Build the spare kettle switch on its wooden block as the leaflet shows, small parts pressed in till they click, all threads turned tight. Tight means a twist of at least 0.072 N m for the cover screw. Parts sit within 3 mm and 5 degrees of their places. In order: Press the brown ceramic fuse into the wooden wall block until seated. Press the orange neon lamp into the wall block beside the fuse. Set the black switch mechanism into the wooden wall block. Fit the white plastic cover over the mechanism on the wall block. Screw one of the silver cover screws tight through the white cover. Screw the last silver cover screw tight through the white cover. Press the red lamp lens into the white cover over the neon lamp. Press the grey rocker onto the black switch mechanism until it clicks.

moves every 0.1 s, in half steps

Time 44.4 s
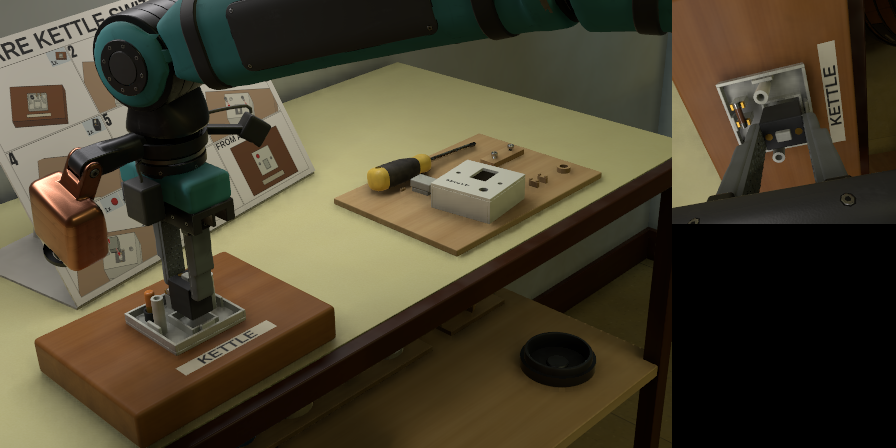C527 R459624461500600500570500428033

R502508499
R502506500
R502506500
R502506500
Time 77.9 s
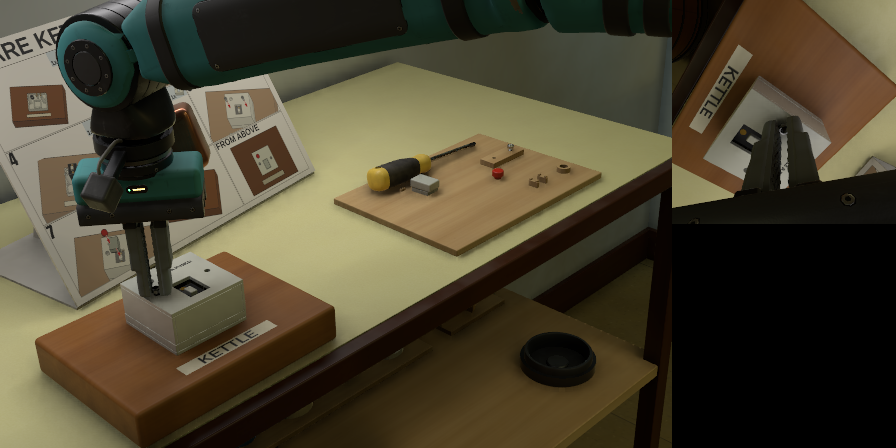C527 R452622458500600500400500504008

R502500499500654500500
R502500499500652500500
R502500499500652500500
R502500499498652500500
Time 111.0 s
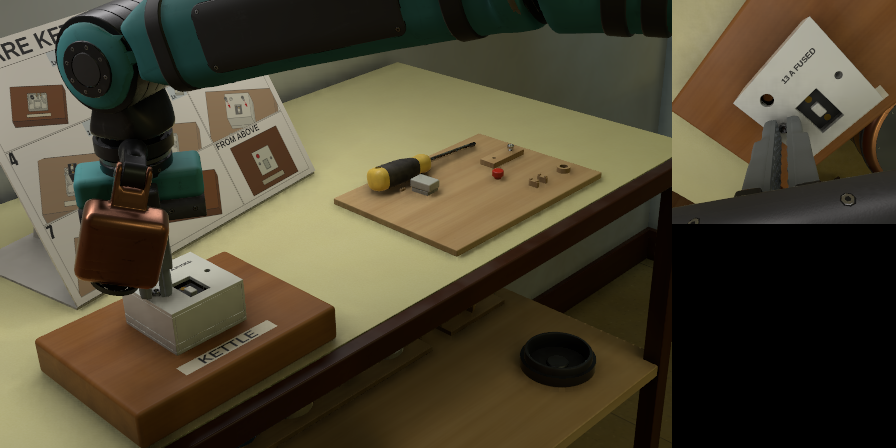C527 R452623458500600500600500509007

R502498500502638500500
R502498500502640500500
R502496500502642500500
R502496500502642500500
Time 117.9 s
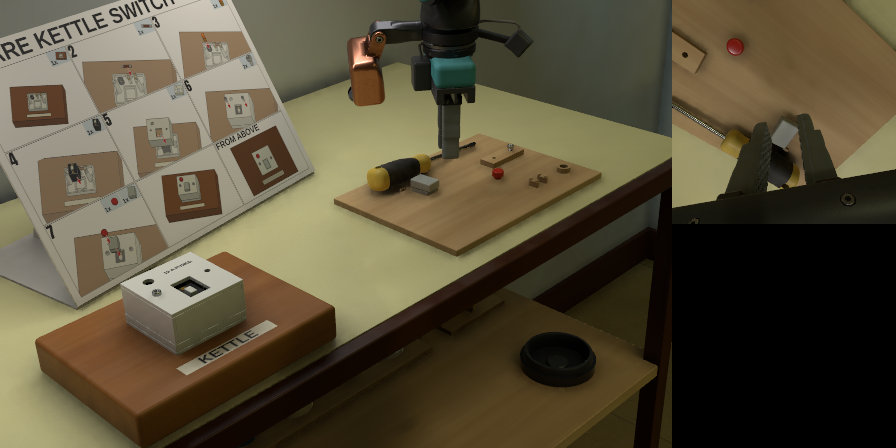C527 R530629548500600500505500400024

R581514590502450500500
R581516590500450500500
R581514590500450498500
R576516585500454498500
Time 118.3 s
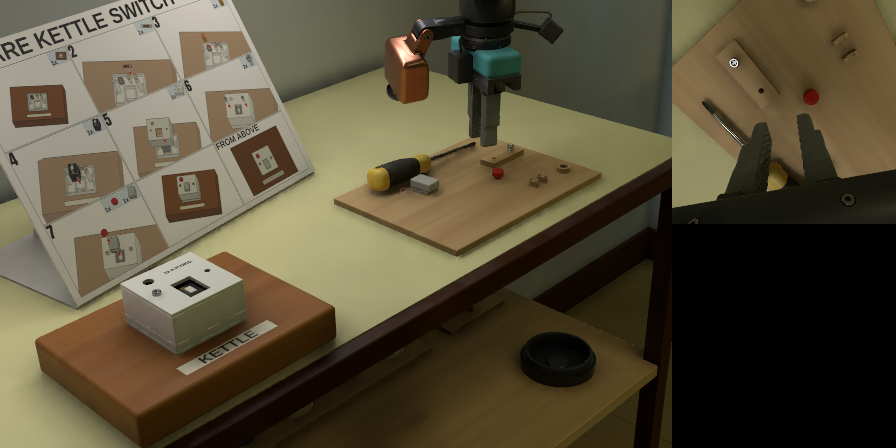C527 R544632564499600500535500406024

R570514577502460499500
R555514559502472500500
R539510543502482500500
R523506524
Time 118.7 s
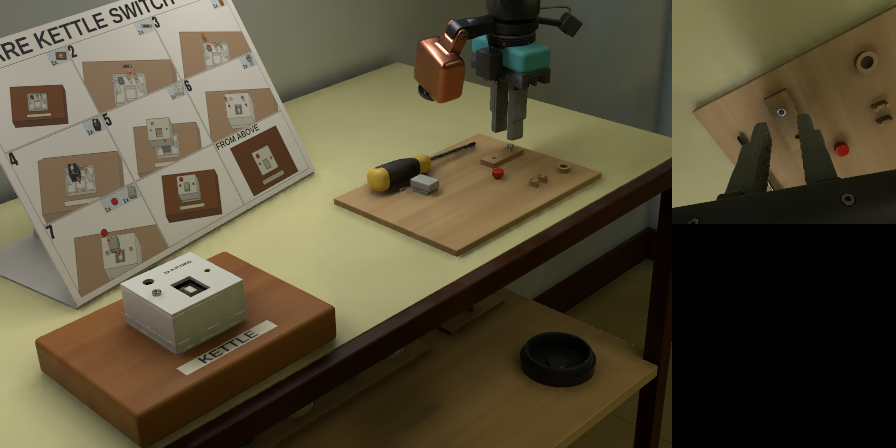C527 R552634574499600500549501413024

hold
hold
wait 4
R499496496
hold
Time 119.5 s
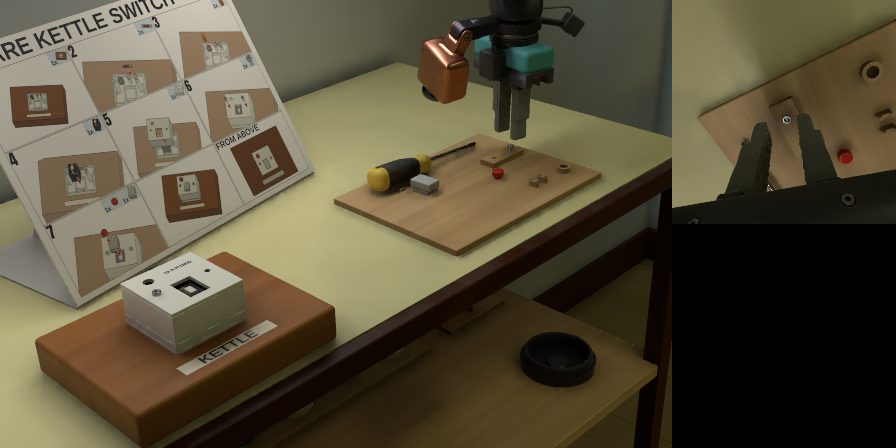C527 R553635575499600500550501413024

hold
hold
hold
R501498496500486500500
R501500496500474500500
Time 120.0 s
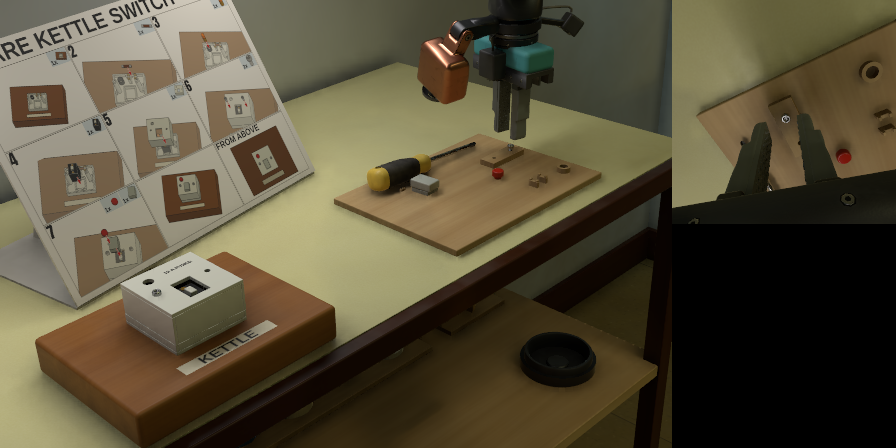C527 R553635575499600500553501415024

R501502496500464498500
R501504496500462498500
R501510496500470498500
R501518496500482500500
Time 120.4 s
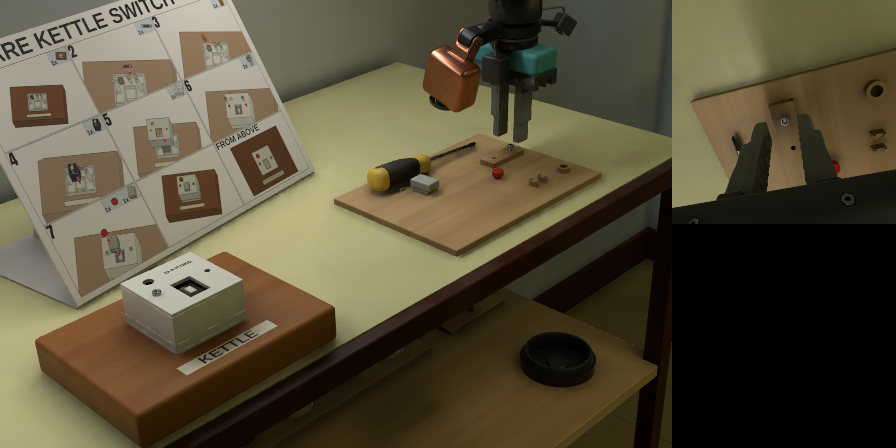C527 R553636575500600500568500426024

R500520498
R499520498
hold
hold
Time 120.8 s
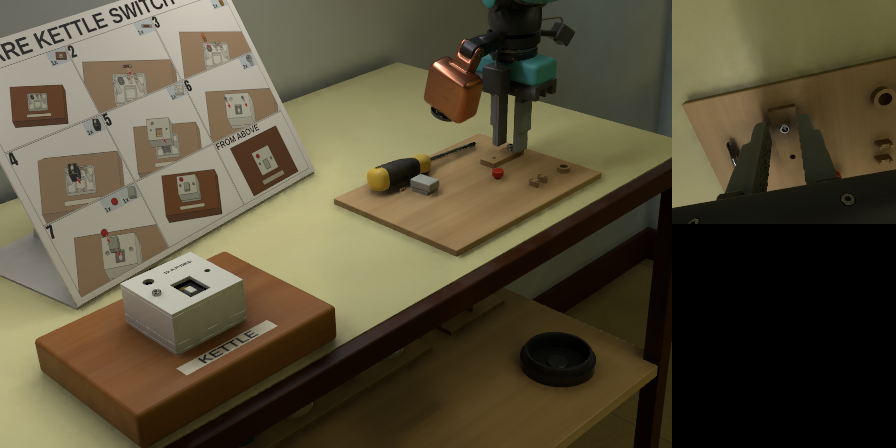C527 R553639575500600500569500428024

R500500498
hold
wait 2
R500496498500500500476
hold
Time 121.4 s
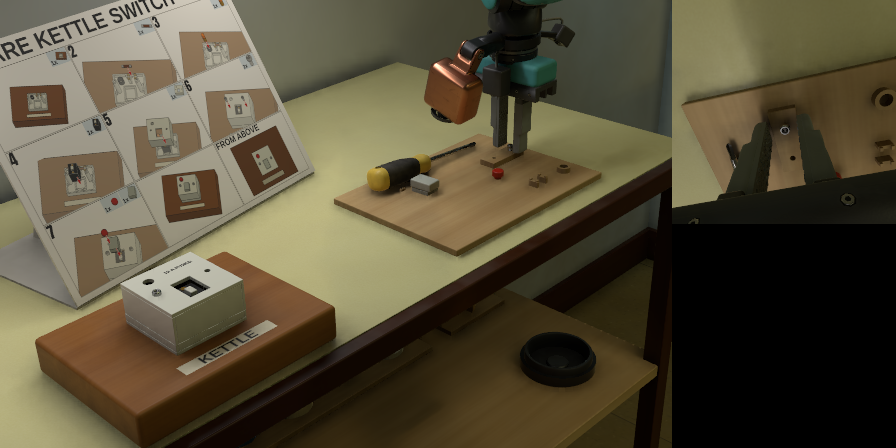C527 R553640575500600500569500428014

hold
hold
R499494498
R499484498
R496470493500498500500
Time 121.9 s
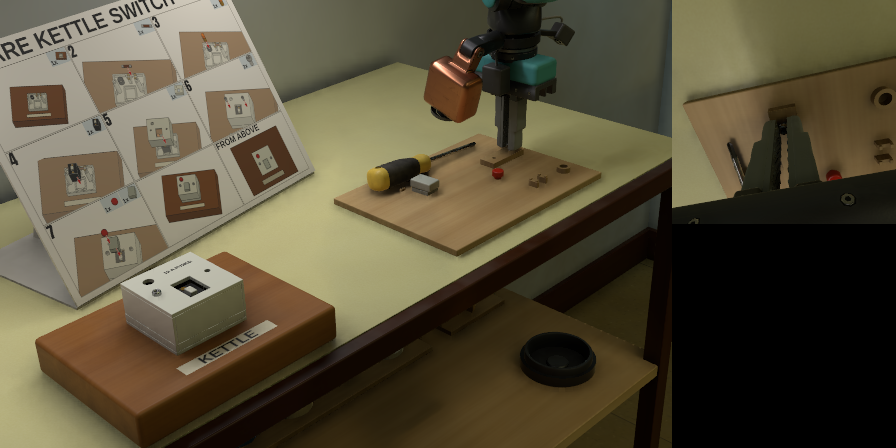C527 R553639575500600500569500428008

R480458472500492500500
R458452446500484500500
R433454420500472500500
R417458401500462500500
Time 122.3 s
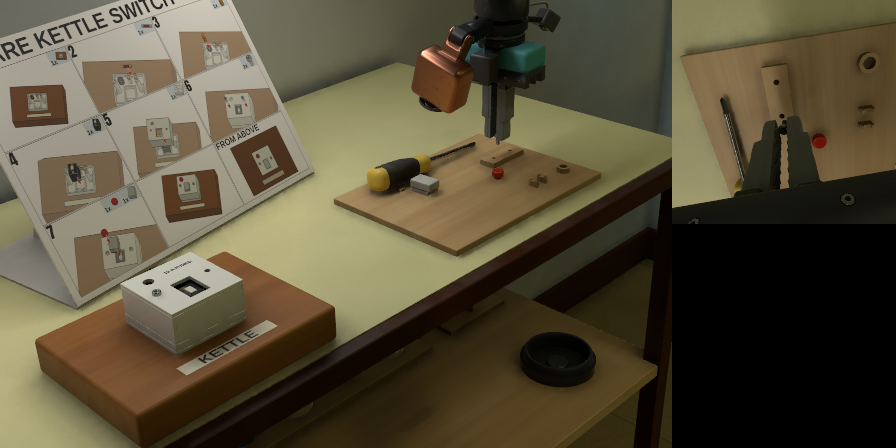C527 R548633569500600500574500433008

R408464389500456500500
R405468384500452500500
R402470381500452500500
R401474383500450502500
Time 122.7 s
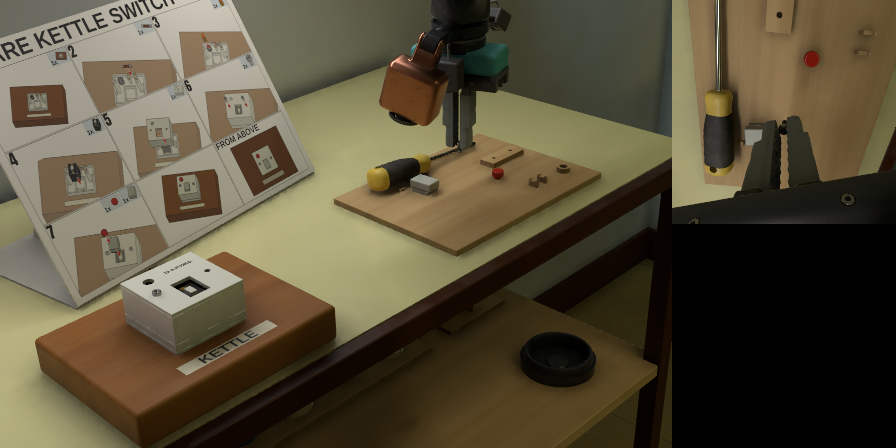C527 R531627549500600501590500456008

R401474383500450502500
R401476383498450501500
R402476381498450500500
R402478381498450500500
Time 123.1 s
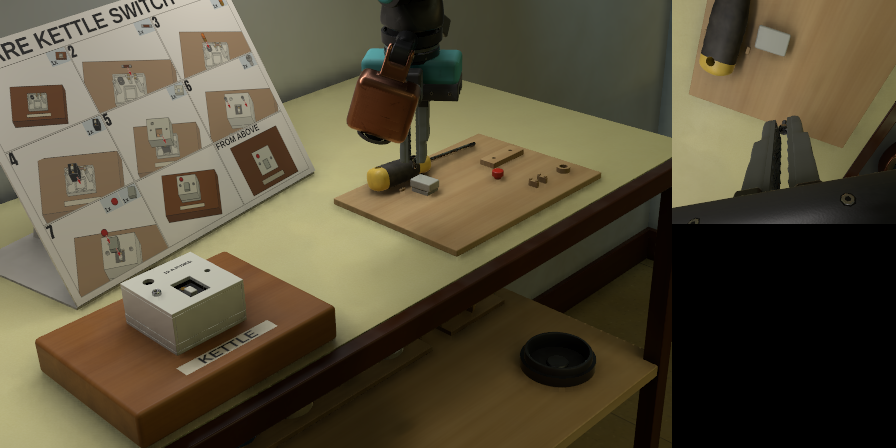C527 R518624533500600500598500479008

R402478381500450500500
R402478381500450502500
R401478383500450502500
R401480383500450502500
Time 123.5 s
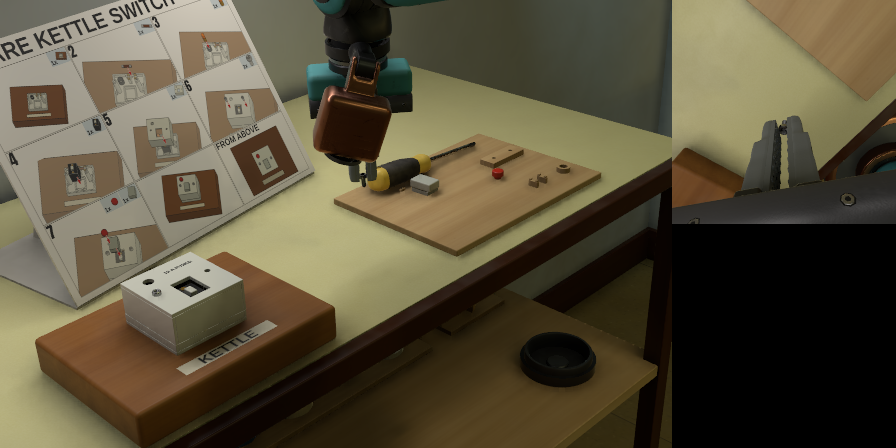C527 R500621512500600501600500510008

R401482383498450500500
R401482383498450500500
R401482383498450500500
R401484383500450502500
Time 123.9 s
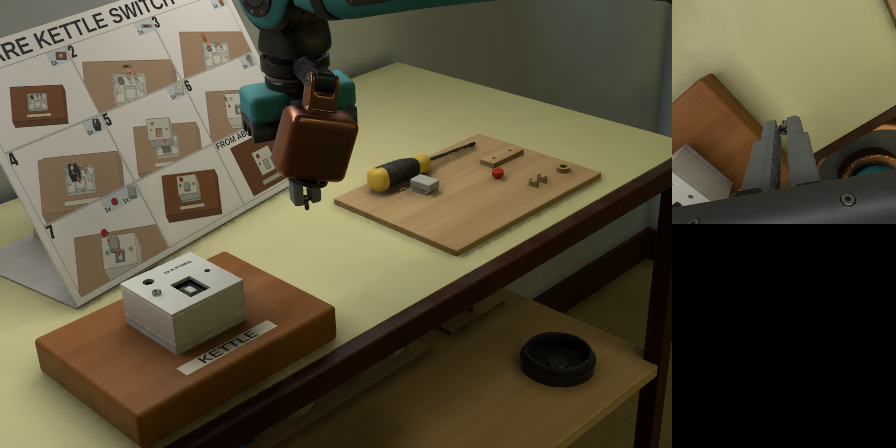C527 R484618494501600500593499537008

R401486383500450502500
R403488385500452502500
R412490396498456501500
R424494409498464501500
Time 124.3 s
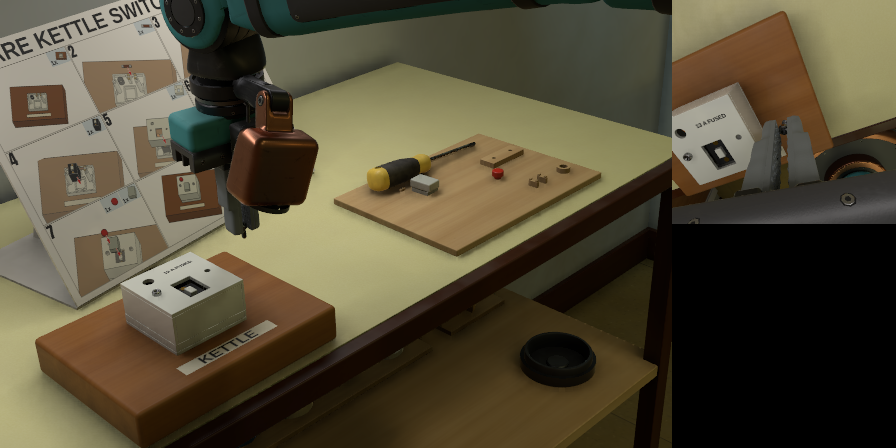C527 R469617477500600500581499559008

R441498430498474501500
R457502448500484500500
R475504469
R489502485500496500500
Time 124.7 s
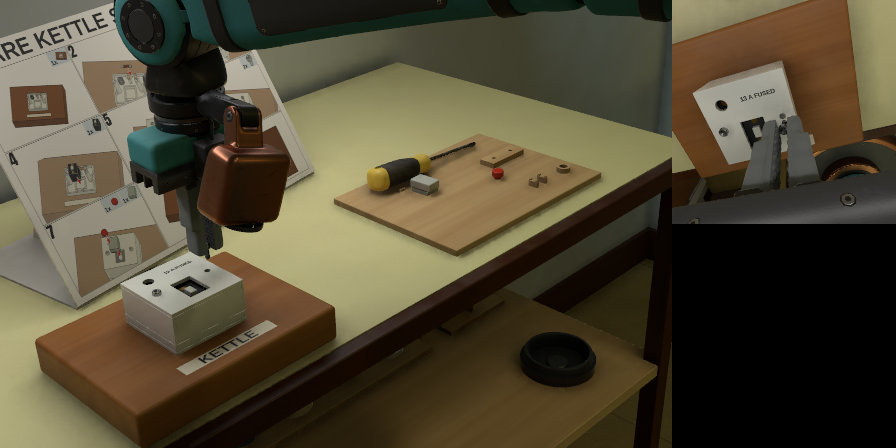C527 R462617469501600500575499566008

R497500495
hold
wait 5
R504498501
hold
